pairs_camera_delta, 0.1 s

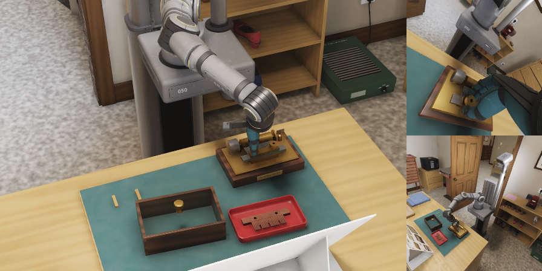R 128 32 1699, 3 84 54, 6 -54 84, 23, tips 13 21 105, 20 57 105, 5 58 105. Base. Camera 1221, -3 -76 -65

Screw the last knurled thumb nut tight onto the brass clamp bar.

position x=+0 y=-1 z=+1 rotation rx=+0.0 ry=-10.9 rz=-8.6 grip=-7 thumb thumb_x=+0 thumb_y=+4 thumb_z=-1 index index_x=+0 index_y=-2 index_z=+0 middle middle_x=+0 middle_y=-2 middle_z=+0 | base forward=+0 left=+0 turn_left=+0.0
